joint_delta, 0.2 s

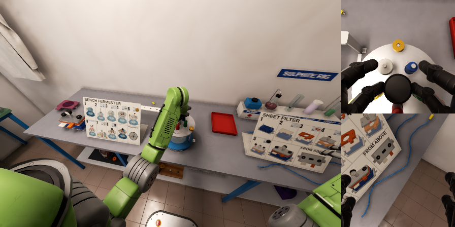R joints 49 -6 81 61 132 125 -129, 424 -612 1119, 33 -47 -82, -82 -57 0, 126, tips 18 -74 147, 18 74 147, -18 74 147, -18 -74 147. L joints -17 -3 77 55 130 119 -116, 625 71 1082, 55 0 -84, 1 -100 0, 56, tips 18 36 147, 18 -36 147, -18 -25 147, -18 25 147. Torso joints 725. Base. Camera 113 15 1575, 69 15 -70, 21 -98 0

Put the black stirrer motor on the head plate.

R500501500499499500500500t500500500i500500500m500500500r500500500 L500497494504504493504501t500500500i500500500m500517495r500484495 B500500500
